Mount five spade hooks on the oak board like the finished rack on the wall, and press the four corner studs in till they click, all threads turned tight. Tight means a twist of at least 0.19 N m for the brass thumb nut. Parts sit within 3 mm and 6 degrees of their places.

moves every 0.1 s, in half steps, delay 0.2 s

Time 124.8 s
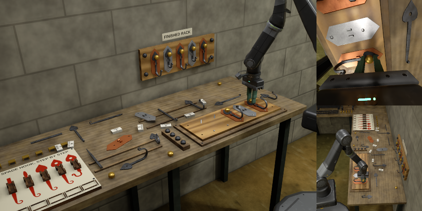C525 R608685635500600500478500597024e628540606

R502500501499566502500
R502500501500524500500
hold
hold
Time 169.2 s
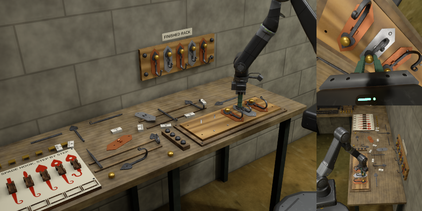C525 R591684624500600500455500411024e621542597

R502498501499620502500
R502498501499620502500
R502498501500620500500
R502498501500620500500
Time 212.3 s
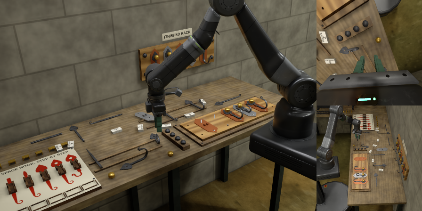C525 R483667541500600499530499405028e546544527

R442532457499468502500
R470532479499484502500
R492524493
R503512499
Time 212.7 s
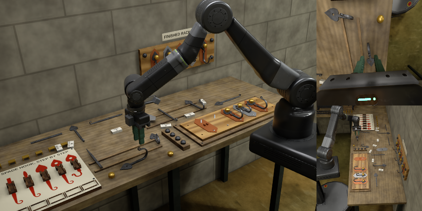C525 R467673529499600499559500419028e537554521

hold
R502500501500500500500
hold
R502498501
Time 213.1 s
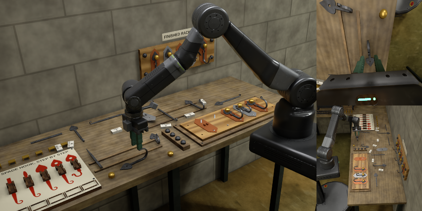C525 R466676528499600499559500420028e536555521

hold
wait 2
R503508499
R503520499
R503538499
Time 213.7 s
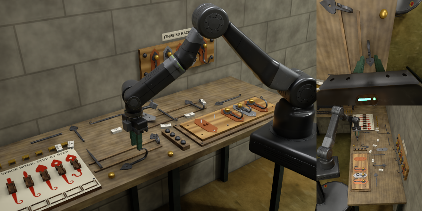C525 R466676528499600499559500420028e536556521

R502550501501502498500
R502550501
R502542501
R503532499
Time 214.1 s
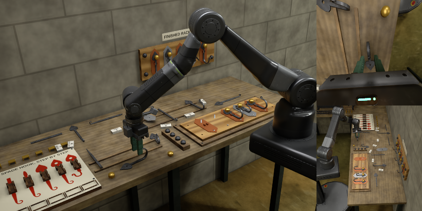C525 R466685528500600500559500419028e531562521

R503526499
R503518499
R502510501
hold
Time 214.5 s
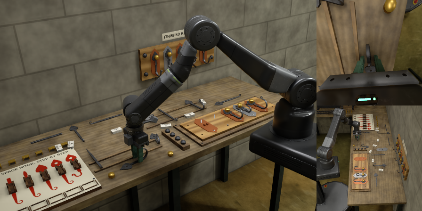C525 R466692528500600500559500419028e529565520

hold
R503498499500500500472
hold
hold
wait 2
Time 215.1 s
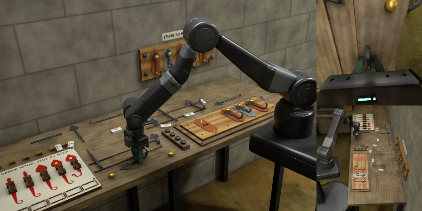C525 R466693528500600500559500419028e528566520

hold
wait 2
R502482501
R502464501
R507440504
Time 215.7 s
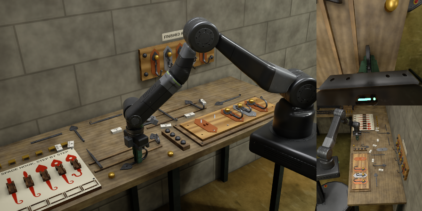C525 R466693528500600500559500419008e529565520

R515420506500502500500
R530406516500514500500
R550404530500528500500
R576416549500546500500
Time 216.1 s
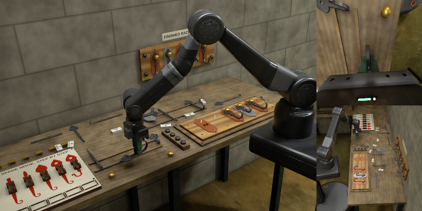C525 R468679530500600500557500418008e537554522

R595436559500560500500
R607462568500566500500
R612482571501566498500
R615494573501566498500
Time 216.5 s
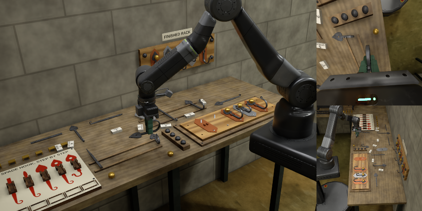C525 R485663541499600500523500403008e553538529

R617498574500568500500
R616498575500568500500
R614500574500566500500
R614506572501566498500
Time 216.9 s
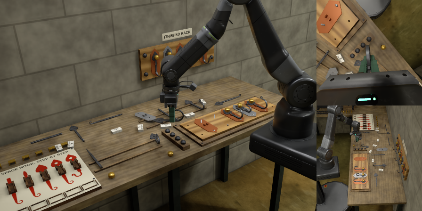C525 R510662557499600500473500404008e565530537

R614516572501566498500
R607536568500564500500
R594556561500560500500
R564566542501540498500
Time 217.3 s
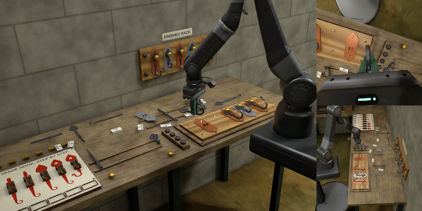C525 R534665572499600500430499428008e573527546

R533566523501518498500
R513552509
R505534503
R503516499
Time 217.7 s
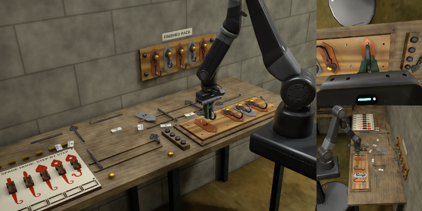C525 R546678580500600500414500448008e564534555

hold
hold
hold
hold
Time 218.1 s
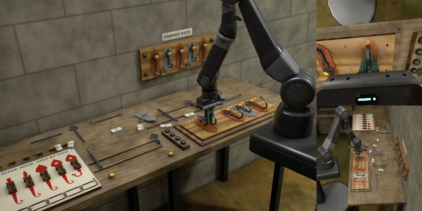C525 R546682580500600500415500448008e562535556

hold
hold
hold
hold
R500500500
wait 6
R503500499500502500500
R503502499
R502506501
R502508501
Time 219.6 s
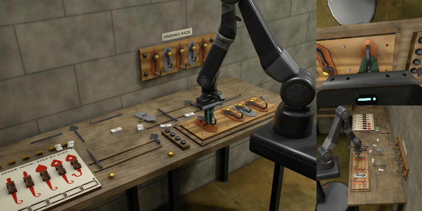C525 R546682580500600500414500449008e561536556

R501508498
R501508498
R503510499
R502510501
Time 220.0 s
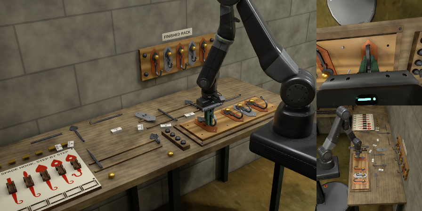C525 R545684580500600500414500449008e559537557

R502510501
R501510498
R501506498
hold
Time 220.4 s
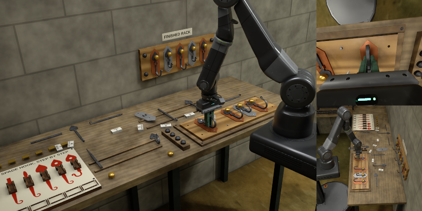C525 R546687581500600500414500449008e557539558

hold
R503500499500500500519
hold
hold
hold
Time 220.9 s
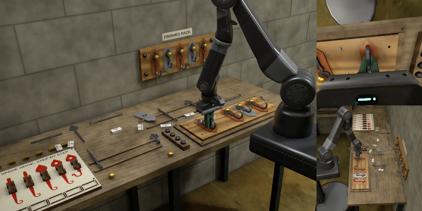C525 R545687580500600500414500449009e556539558

hold
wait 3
R502484501
R502464501
R503442499
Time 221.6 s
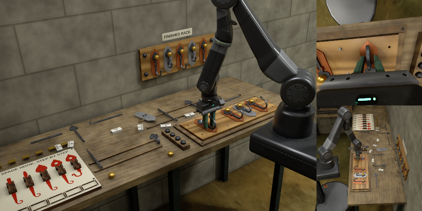C525 R545686580500600500414500449027e557539558

R497428494
R471430477500494500500
R442442457500488500514
R416462438500476500500
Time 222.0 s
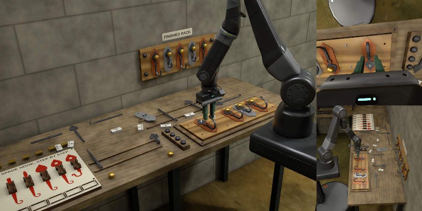C525 R543673579500600500415500447027e569529551

R401478427500464500500
R396492424499458502500
R394496423499458502500
R396498424499458502500
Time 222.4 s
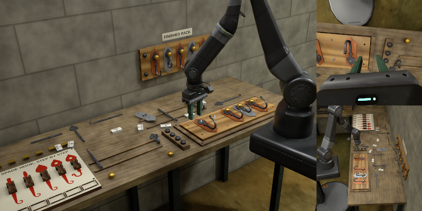C525 R523667564500600500430500429041e566530540

R396500424500458500500
R396500424500458500500
R396498424499458502500
R396498424499458502500
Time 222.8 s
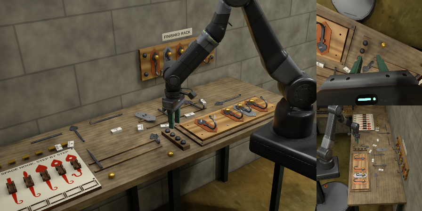C525 R499667547500600501456501410041e555536531

R397498425499458502500
R396498424499458502500
R397498425499458502500
R398502423499460502500
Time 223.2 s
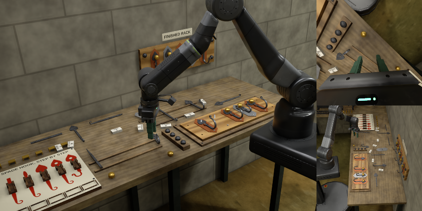C525 R476667530500600500486500401041e545545522

R398506423499460502500
R397518425500458500500
R403532431500460500500
R429548447499470502500
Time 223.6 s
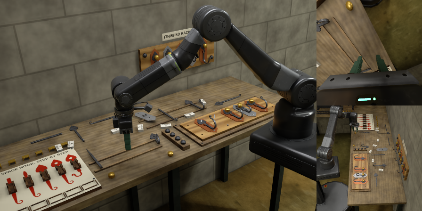C525 R454669513500600500517500402041e533561513

R456554469499482502500
R480546487499492502500
R495532497
R502514501
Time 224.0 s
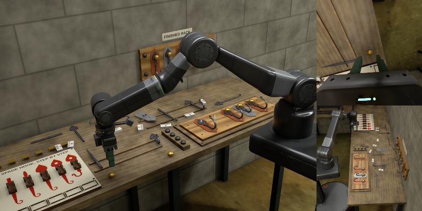C525 R442679505500600500533500406041e524577509

hold
hold
hold
R503498499
hold
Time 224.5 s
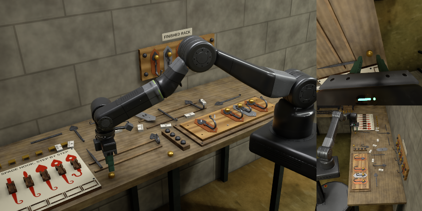C525 R442682505500600500533500405041e524578509

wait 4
R502506501
R503518499
R503530499
R503536499
R502532501
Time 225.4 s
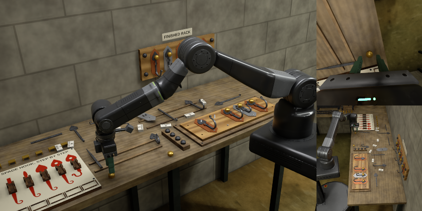C525 R442685505500600500533500405041e523580508

R502524501
R503516499
R503510499
hold
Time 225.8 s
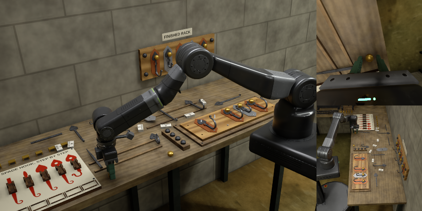C525 R442692505500600500533500405041e522584508

hold
R502498501500498500475
hold
hold
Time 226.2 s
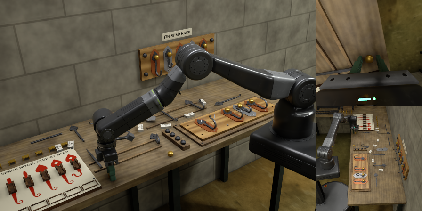C525 R442692505500600500533500406041e521584508

hold
hold
hold
hold
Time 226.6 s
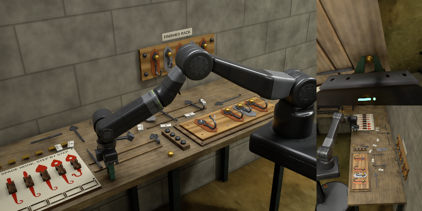C525 R442692505500600500533500406024e521584508

R503498499499500502492
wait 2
R502482501
R504460502
R509428505500494500500
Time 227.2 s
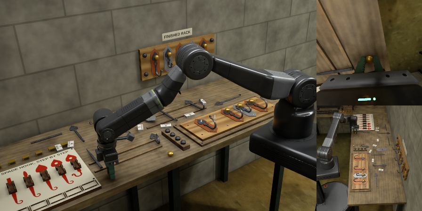C525 R442692505499600500533500406024e522583508

R518406512500486500500
R538396530502470501500
R559400551503454499500
R579422568501446498500
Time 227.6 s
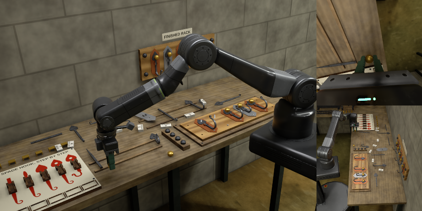C525 R445676507499600500541500409024e528569511

R592450582501444498500
R600474587501444498500
R601488590500446500500
R601496590500446500500
